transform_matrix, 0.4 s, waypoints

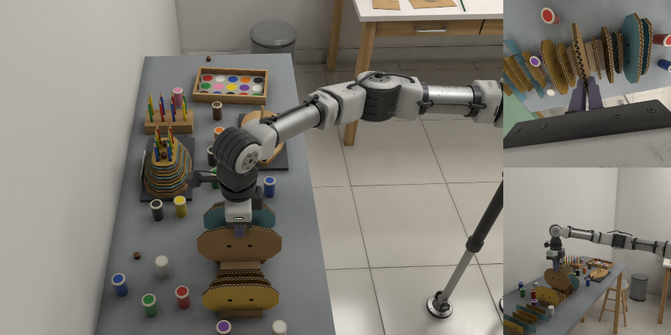R 888 168 186, -1 0 -100, -1 -100 1, 6. Base. Camera 889 809 1032, -3 -69 -72, -100 4 0
matrix: 1.000 -0.011 -0.006 0.888 -0.011 -1.000 -0.005 0.168 -0.006 0.005 -1.000 0.186; gripper: 0.006
base: 0.000 0.000 0.000

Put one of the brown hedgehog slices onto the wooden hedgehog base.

matrix: 0.999 0.024 0.022 0.885 0.024 -0.999 -0.032 0.154 0.022 0.032 -0.999 0.280; gripper: 0.007
